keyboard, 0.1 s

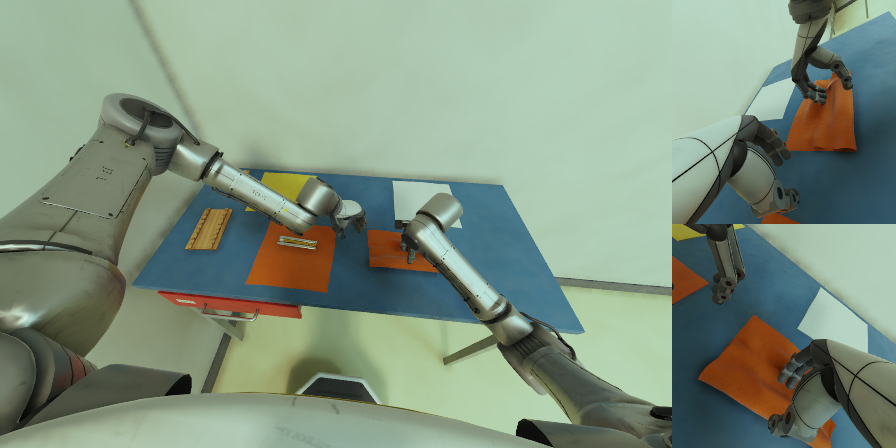R 228 612 386, -4 94 -33, 13 34 93, 45, tips 14 20 134, 25 81 136, 7 81 135, -11 82 131. L 48 585 452, -1 100 -1, -82 -1 -57, 41, tips 14 -22 134, 25 -80 136, 7 -79 136, -11 -80 132. Base. Head 6 50. Camera 796, 0 77 64, 100 0 0

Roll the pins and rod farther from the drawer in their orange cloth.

R> d2 r1 s7 e2 L> x1
